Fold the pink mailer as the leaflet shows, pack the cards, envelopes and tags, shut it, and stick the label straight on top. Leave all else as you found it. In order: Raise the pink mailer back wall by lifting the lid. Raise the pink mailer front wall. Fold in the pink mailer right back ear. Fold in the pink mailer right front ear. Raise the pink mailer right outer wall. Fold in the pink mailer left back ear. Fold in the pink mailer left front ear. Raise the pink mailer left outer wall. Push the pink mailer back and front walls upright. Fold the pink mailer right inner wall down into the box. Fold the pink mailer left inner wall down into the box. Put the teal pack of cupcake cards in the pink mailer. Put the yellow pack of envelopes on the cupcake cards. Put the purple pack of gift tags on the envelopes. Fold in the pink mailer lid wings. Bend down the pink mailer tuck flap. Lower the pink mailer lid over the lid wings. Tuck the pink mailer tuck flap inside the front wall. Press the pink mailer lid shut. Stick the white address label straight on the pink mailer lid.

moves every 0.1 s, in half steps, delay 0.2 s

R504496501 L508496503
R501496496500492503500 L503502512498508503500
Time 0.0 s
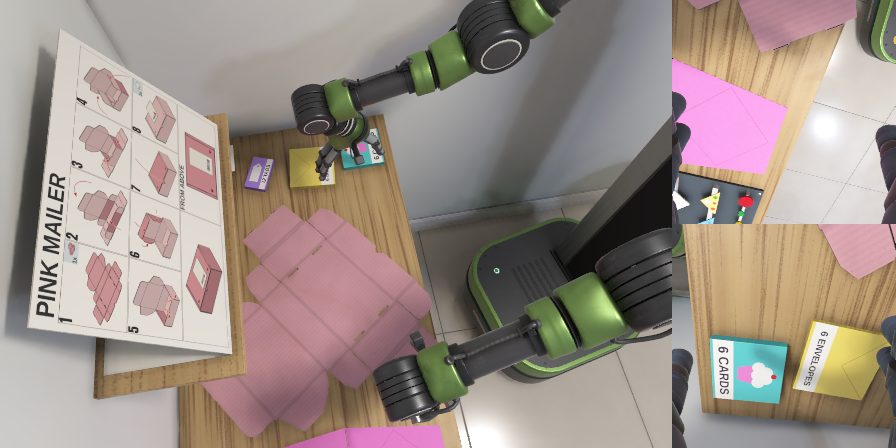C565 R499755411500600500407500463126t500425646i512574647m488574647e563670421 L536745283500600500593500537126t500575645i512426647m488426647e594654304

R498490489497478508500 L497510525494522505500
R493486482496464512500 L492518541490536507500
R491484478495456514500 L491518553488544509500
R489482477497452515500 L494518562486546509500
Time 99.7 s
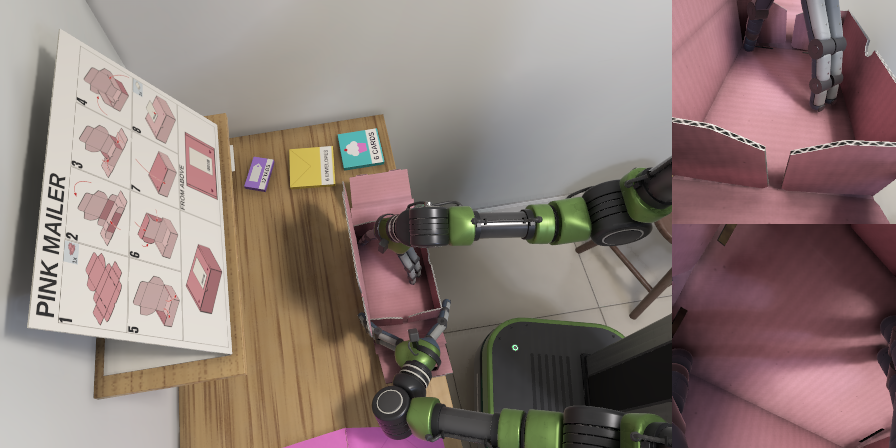C565 R521783362496600492580499440126t500425646i512573647m488574646e623723360 L528776330483534592598498518126t500591635i512407634m488409636e593715260

Ri500489503
Lt500497502i500504502
R506516499t500507502 Lt500499501i500502502m500501501
R506496499 Lt500499500m500501500
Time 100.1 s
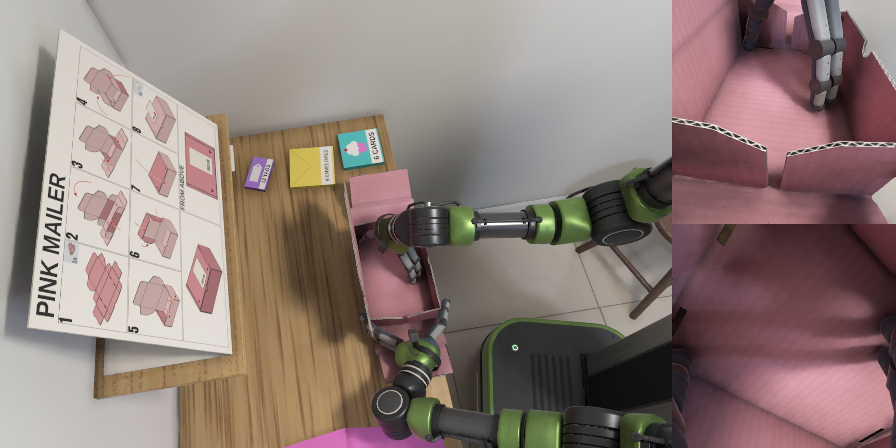C565 R521783362496600492580499440126t500425646i512574647m488574646e623723360 L528776330484534593598498518126t500590636i512408634m488410636e593715260

R506470499 Lt500500499
R506444499
R504420498i500495501 Lm500499500
R504408498t500496499i500506498 Lt500499501i500502501
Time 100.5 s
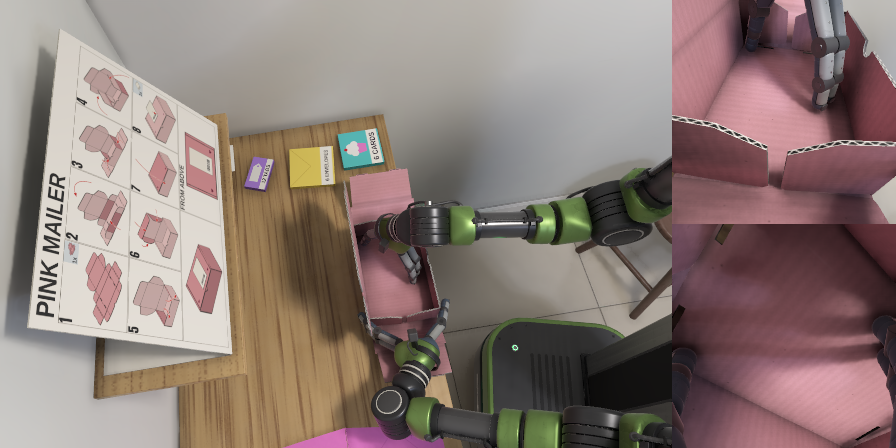C565 R521780362496600492580498440122t500431647i512565650m488574646e624723360 L527776330484534592598498518126t500591635i512407635m488411636e593715260

R504408501t500497498i500506497m500497500 Lt500498502m500500501
R506422509498502499500t500507498i500497497m500489500 Lm500501500
R506442522497508498500i500493498m500488500 Lt500499501
R506458532496512495500t500510499i500491499m500488500 Lm500500499
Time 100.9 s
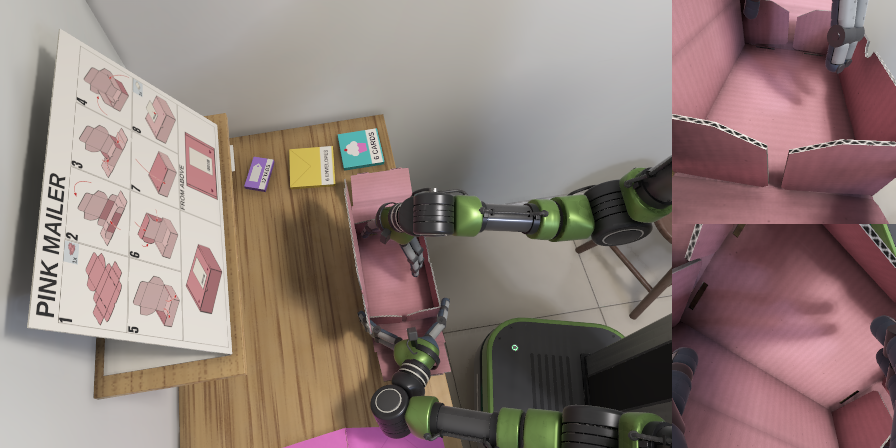C565 R521767362496600492580498440122t500430646i512567648m488570647e624723360 L528776330484534593598498518126t500591635i512408635m488410637e593715260

R507466538495514494500t500510500i500490500m500489500
R509468542495514494500t500511500i500489500m500488500 Lt500500501
R511470543492514494500t500512500i500489500m500488500 Lt500501500m500499500
R511470543492514494500t500511500i500489500m500488500
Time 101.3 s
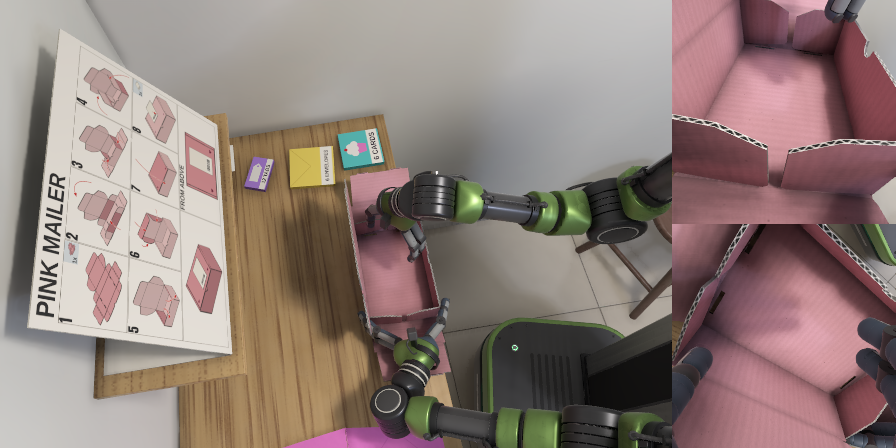C565 R522761367498599489576495435094t500444646i512554647m488555647e622723361 L527776330484534593598498518126t500591635i512408635m488410636e593715260

R511472543492514494500t500511500i500489500m500488500 Lt500499500
R511474543492514494500t500512500i500489500m500488500
R511476543491514496500t500512500i500488500m500488500 Lt500499500
R510478544491514496500t500512500i500488500m500488500
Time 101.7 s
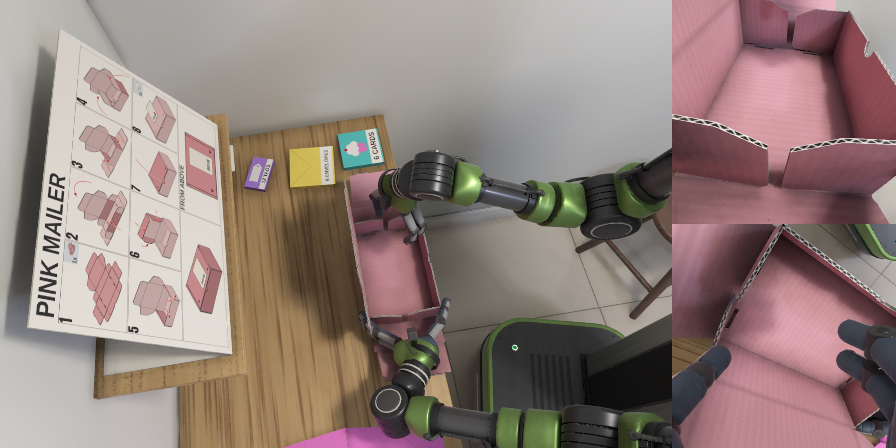C565 R524756374500599485571489430068t500457646i512542647m488541647e620722363 L527776331484534593598498518126t500592634i512408635m488409636e593715260

R510478544491514496500t500512500i500488500m500488500
R508482546491514496500t500512500i500488500m500488500
R507484548490514497500t500507498i500494499m500495499
R507488548490514497500t500502500m500498500
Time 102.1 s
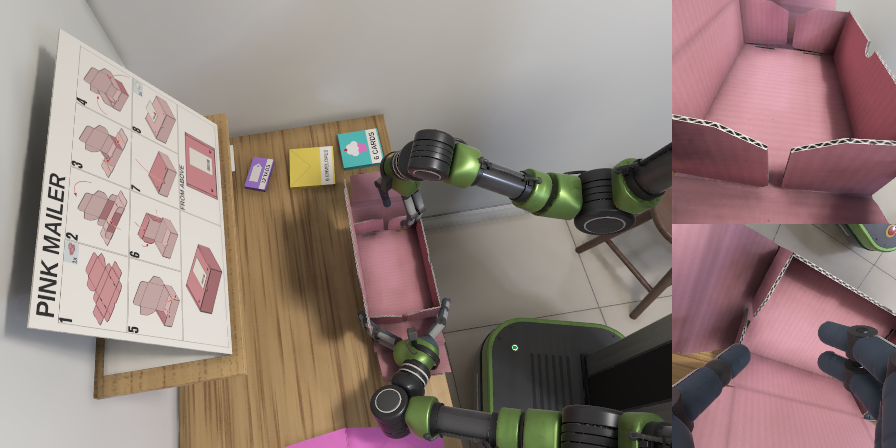C565 R525753381500598480565484426040t500471646i512528647m488528647e618721366 L527776331484534593598498518126t500592634i512408635m488409636e593715260

R504490548490514497500t500506499i500495499m500496499
R502492548490514497500t500514496i500489497m500488497
R499494549490512497500t500501500i500499500m500499500
R498498550488512499500t500497501i500501501m500501501
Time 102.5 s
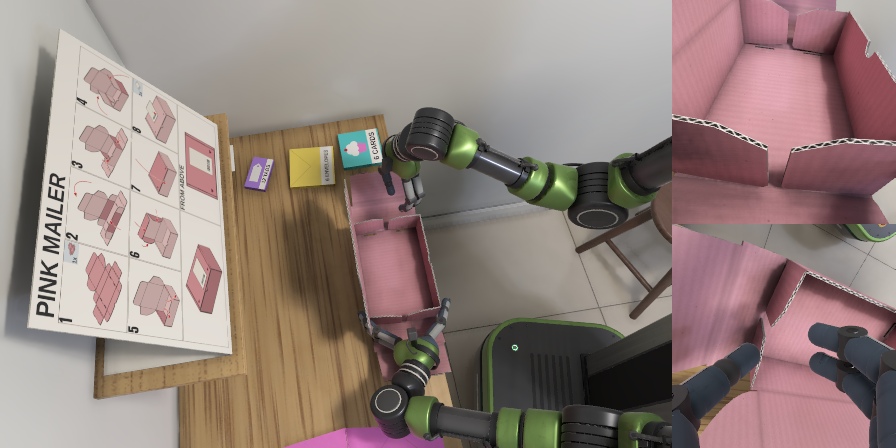C565 R525752388500597474559479422026t500479644i512522646m488522646e616721369 L527776331484534593598498518126t500592634i512408635m488409636e593715260

R496500549487512498500
R492500548487512498500
R489502549487512498500
R486504549490512497500
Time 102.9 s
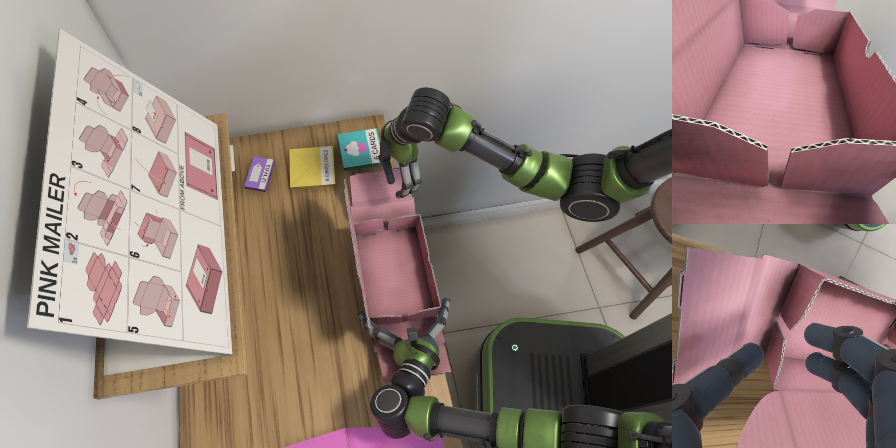C565 R525752395500595467554473420030t500476645i512523647m488523647e613719373 L527776331484534593598498518126t500592634i512408635m488409636e593715260

R484504548490512497500
R483504547489512494500
R480504545489512494500
R478506543489512494500
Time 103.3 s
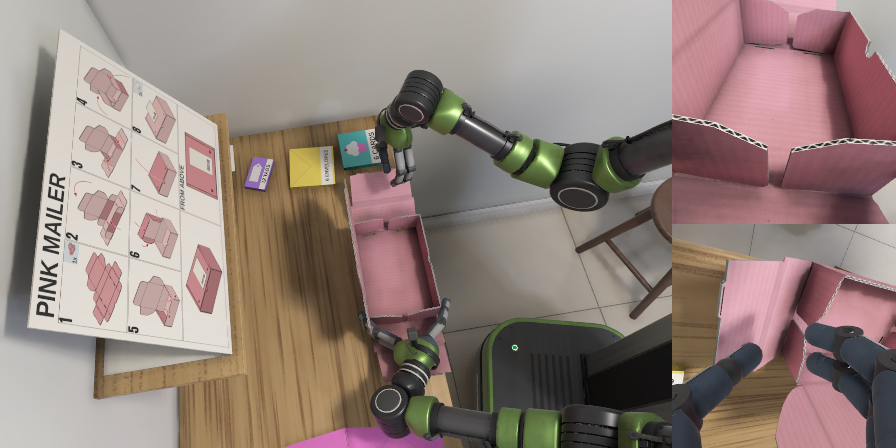C565 R522753403499592462548467419030t500476645i512523647m488523647e609717377 L527776331484534593598498518126t500592634i512408635m488409636e593715260

R477506541489512494500
R477506541489512494500
R477508538491512496500
R478512536492514494500
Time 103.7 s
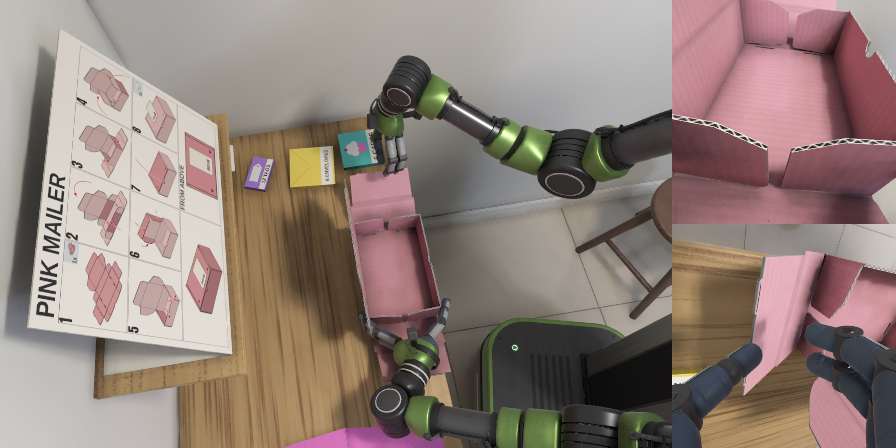C565 R518754409499590456542460418030t500476645i512523647m488523647e603713382 L527776331484534592598498518126t500592634i512408635m488409636e593715260

R481516533492514494500
R483522530494516495500
R486528529494516495500
R489532529494516498500
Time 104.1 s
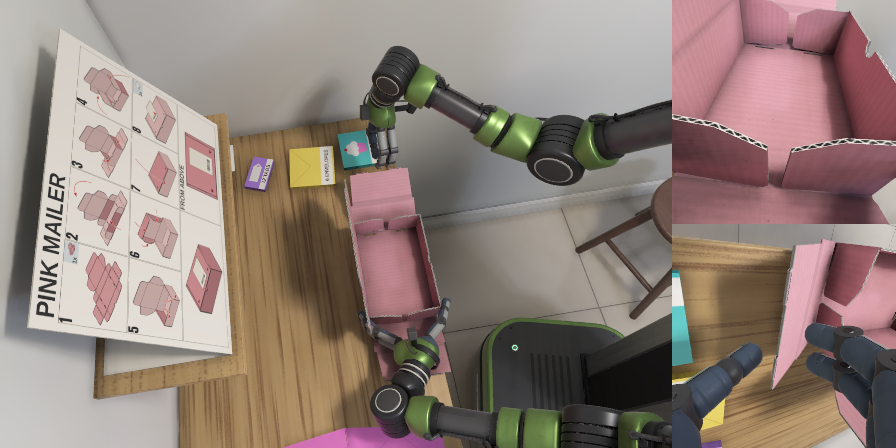C565 R515756415499588452534455418030t500476645i512523647m488523647e598708387 L527776331484534592598498518126t500592634i512408635m488409636e593715260

R491536526494516498500
R494540525496516499500
R496540522496516499500
R500532517497512500500
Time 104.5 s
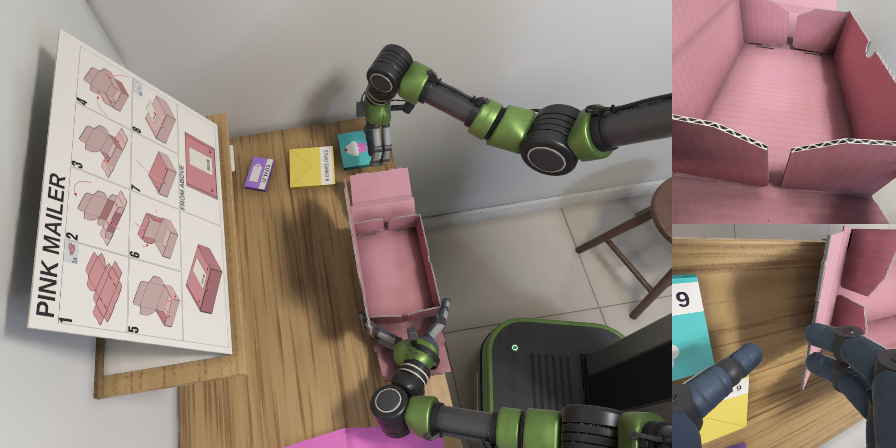C565 R513762419496586449526452417030t500476645i512523647m488523647e595705390 L527776331484534592598498518126t500592634i512408635m488409636e593715260

R500518510
hold
hold
hold
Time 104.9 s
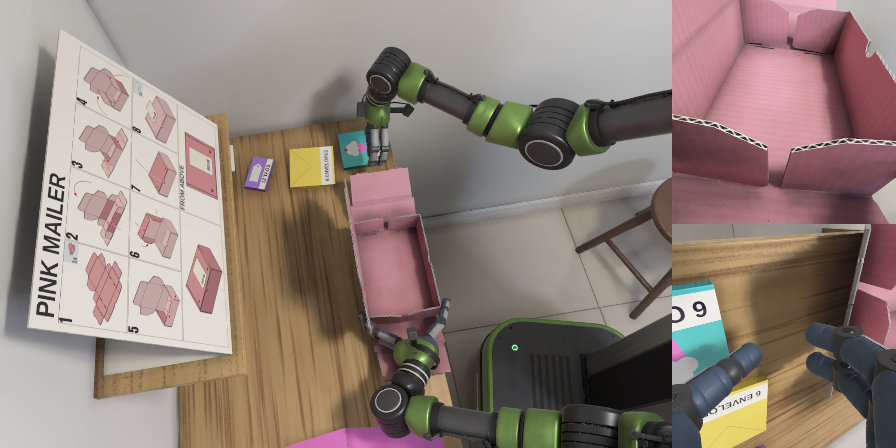C565 R513766422493585448522450416030t500476645i512523647m488523647e595704392 L527776331484534592598498518126t500592634i512408635m488409636e593715260

hold
hold
hold
R504496495
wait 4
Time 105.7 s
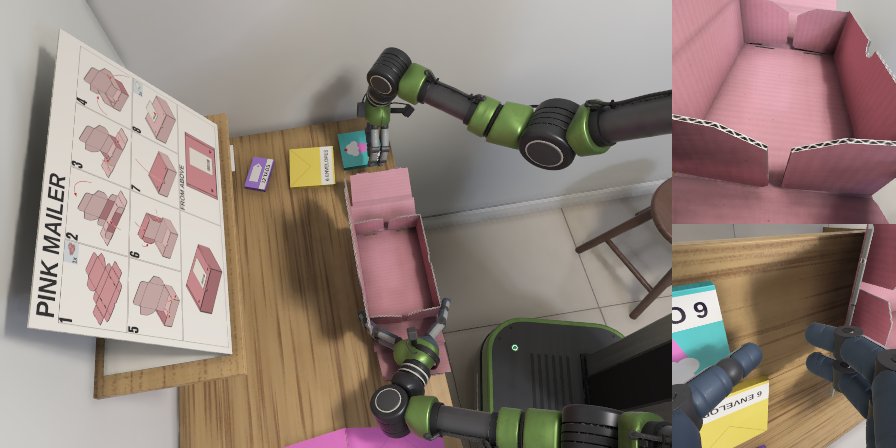C565 R513766421493585448522451416030t500476645i512523647m488523647e595705392 L527776331484534592598498518126t500592634i512408635m488409636e593715260

R505518496
R506538495500502500500
R508550489
R509546484
R509524474
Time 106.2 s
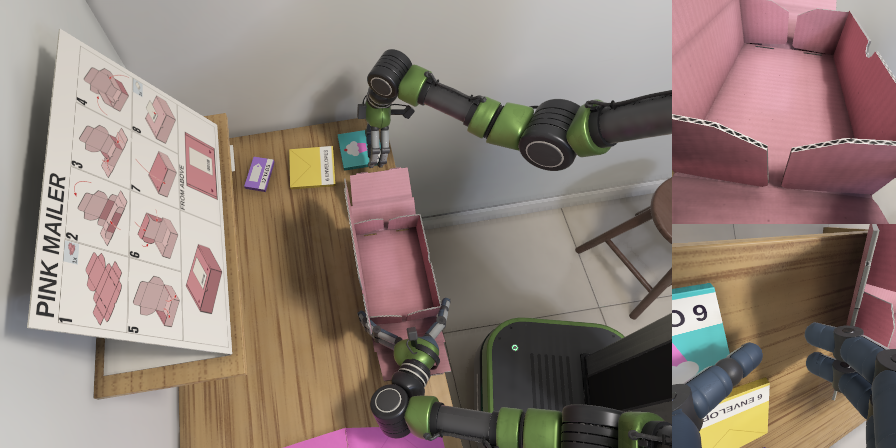C565 R513769421493585448522450416030t500476645i512523647m488523647e595705391 L527776331484534592598498518126t500592634i512408635m488409636e593715260

R509502467502502501500
R508480459
R509466454
R510460450
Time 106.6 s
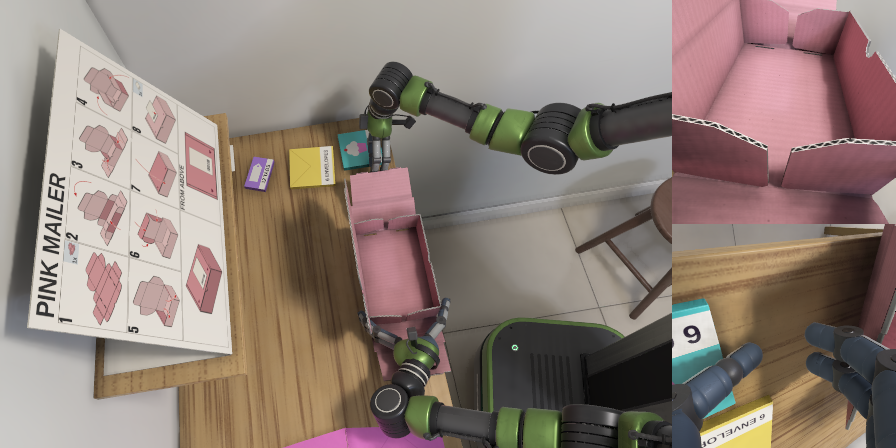C565 R514773418493585448521451416030t500476645i512523647m488523647e598708389 L527776331484534592598498518126t500592634i512408635m488409636e593715260

R511460448t500496500i500504500m500505500
R510462446t500493500i500507500m500509500
R511466441m500510500
R513472435504500501500m500508500
